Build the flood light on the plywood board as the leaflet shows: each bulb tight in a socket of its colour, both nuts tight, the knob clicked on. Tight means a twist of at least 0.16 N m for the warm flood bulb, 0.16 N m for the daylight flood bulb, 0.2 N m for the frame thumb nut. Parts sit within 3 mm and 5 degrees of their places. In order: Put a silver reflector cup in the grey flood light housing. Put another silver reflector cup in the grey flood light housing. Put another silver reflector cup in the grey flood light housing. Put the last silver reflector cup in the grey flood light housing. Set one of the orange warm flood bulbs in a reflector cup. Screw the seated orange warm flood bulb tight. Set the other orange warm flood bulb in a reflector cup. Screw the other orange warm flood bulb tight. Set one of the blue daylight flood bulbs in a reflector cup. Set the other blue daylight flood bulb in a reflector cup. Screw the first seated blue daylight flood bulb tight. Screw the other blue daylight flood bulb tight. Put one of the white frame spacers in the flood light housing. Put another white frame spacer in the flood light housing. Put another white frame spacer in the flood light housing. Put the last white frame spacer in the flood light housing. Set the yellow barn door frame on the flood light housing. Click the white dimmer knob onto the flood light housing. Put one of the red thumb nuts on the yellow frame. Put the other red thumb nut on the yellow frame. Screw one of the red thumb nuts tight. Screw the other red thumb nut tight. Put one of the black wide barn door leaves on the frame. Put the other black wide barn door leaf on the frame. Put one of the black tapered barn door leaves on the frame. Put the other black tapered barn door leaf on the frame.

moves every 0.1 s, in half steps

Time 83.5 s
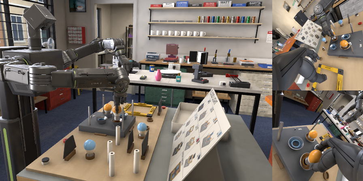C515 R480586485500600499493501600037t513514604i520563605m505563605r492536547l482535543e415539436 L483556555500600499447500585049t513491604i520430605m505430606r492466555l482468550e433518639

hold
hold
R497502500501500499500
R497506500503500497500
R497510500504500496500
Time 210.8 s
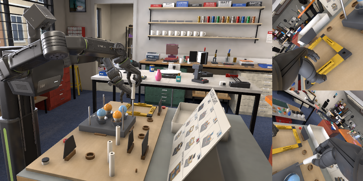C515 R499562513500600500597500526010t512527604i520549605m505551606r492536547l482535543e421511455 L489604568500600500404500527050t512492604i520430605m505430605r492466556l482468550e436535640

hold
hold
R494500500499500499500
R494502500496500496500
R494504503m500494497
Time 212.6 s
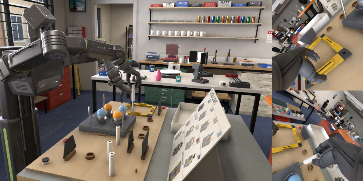C515 R499565513502600498597499526010t512527604i520549605m505551605r492536547l482535543e421510456 L489604568500600500404500527050t512492604i520430605m505430605r492466556l482468550e436535640

R496508499
R497506497
hold
hold
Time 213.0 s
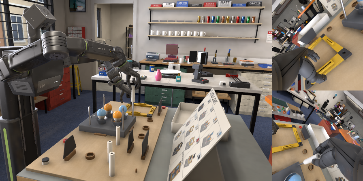C515 R499566513502600498596499526010t512527604i520549605m505551605r492536547l482535543e421511456 L489604568500600500404500527050t512492604i520430605m505430605r492466556l482468550e436535640

hold
R497512500t500511497i499496499m500493497
R497528500t500513496i499495498
R497548500m500492496
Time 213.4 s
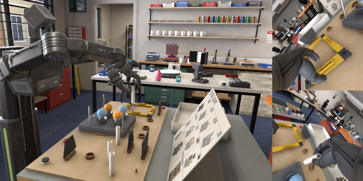C515 R499568513502600498597499526010t512527604i520548605m505551605r492536547l482535543e421512456 L489604568500600500404500527050t512492604i520430605m505430605r492466556l482468550e436535640

R497562497
R497574497t501513496e514530505
R496578499
R496572499
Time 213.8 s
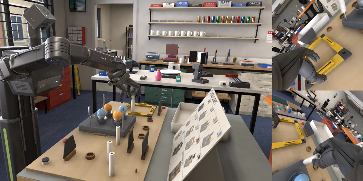C515 R499581513502600498596499526010t512527604i520548605m505550605r492536547l482535543e423516456 L489604568500600500404500527050t512492604i520430605m505430605r492466556l482468550e436535640

R496556499500500500500
R496538499
R497522497
hold
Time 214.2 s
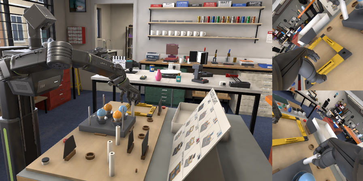C515 R499588513502600498596499526010t512527604i520548605m505551605r492536547l482535543e424520456 L489604568500600500404500527050t512492604i520430605m505430605r492466556l482468550e436535640

hold
hold
hold
R496498499500498500500t500507498i499498499m500496498
Rt500501500i500499500m500499500
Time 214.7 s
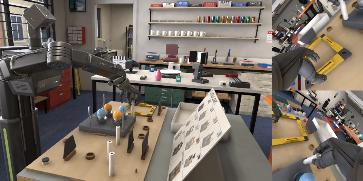C515 R499588513502600498596499527011t512527604i520549605m505551605r492536547l482535543e424520456 L489604568500600500404500527050t512492604i520430605m505430605r492466556l482468550e436535640

Rt500499500i500501500m500501500
R499496499t500498500i500501500m500501500
R499486499t500498500i500502500m500502500
R497472500t500497500i500503500m500503500
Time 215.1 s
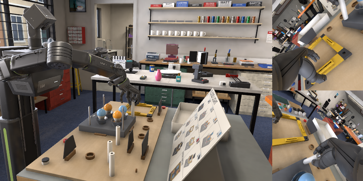C515 R499587513501600498596499527015t512525605i520550605m505553605r492536547l482535543e424520456 L489604568500600500404500527050t512492604i520430605m505430605r492466556l482468550e436535640

R496444499t500493500i500510500m500508500r500499503l500498502
R496420496500502500500t501494500l500499503e487462499
R494396486m500505500r500498506l500498504e480452492
R489390471r500500503e474452481
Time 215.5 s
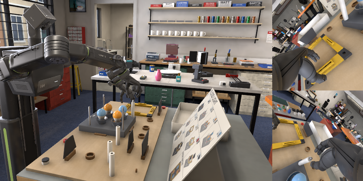C515 R499574512502600498597499526029t513519605i520560605m505560605r492535551l482534547e422515455 L489604568500600500404500527050t512492604i520430605m505430605r492466556l482468550e436535640

R481420436r500500503l500500502e464470453
R474460402r500500502l500500501e455490428
R469498378l500500501e449508414
R466518370501500501500r500499503l501499502e443516411
